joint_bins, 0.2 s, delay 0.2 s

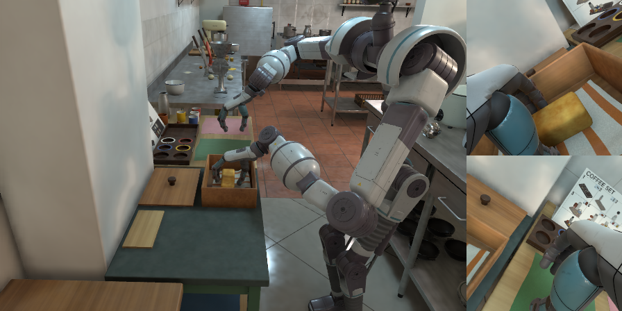R joints 62 80 -67 137 35 -69 76, 510 -332 176, 0 0 -100, 99 -17 0, 52, tips 21 22 153, 30 94 154, 6 94 154. L joints 46 23 -69 115 -7 -80 65, 565 -97 41, 23 -4 -97, -96 16 -23, 71, tips 21 -13 154, 30 -104 155, 6 -105 155. Torso joints 532. Camera 755 1120 727, -15 -89 -43, -99 16 2

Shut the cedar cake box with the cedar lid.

128 128 128 128 128 128 128 112 128 128 128 128 128 128 128 128 128 130 127 131 133 132 122 124 150 128 128 128 128 128 128 128 128 128 128
